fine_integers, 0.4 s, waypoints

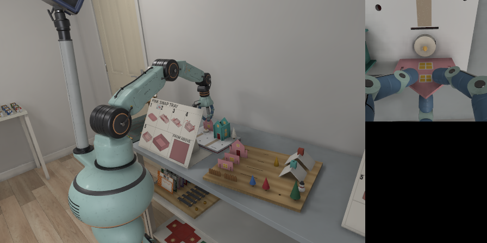R 665 152 99, 6 0 -100, 54 84 3, 22, tips 0 -19 146, 16 8 146, -18 10 146. Base. Camera -400 -899 701, 59 72 -38, 74 -66 -10
66498,15223,9905,8651,29619,278,2245,0,-1913,14616,1559,795,14622,-1830,1039,14642,0,0,0

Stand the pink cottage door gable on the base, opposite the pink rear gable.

66219,13978,13383,8517,29656,281,3954,0,-2711,14602,2418,1343,14625,-2443,1362,14658,-3,13,0
